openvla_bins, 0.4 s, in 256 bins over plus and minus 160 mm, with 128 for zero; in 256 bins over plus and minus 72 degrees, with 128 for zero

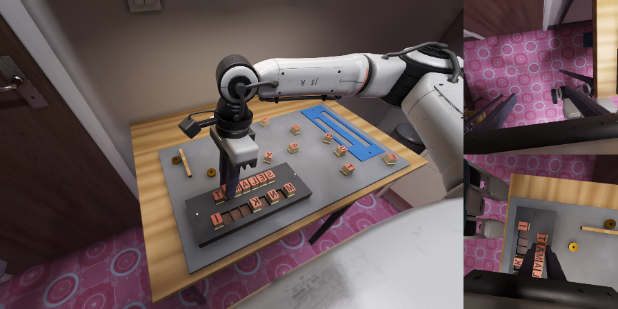R -10 80 457, -7 76 64, -41 -61 68, 23. L -418 194 257, 0 68 73, 90 -31 29, 128. Base. Head -25 47. Camera 460, 0 -68 -73

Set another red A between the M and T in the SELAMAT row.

129 129 133 128 128 127 0 128 128 128 128 128 128 255 128 128 128 128 128
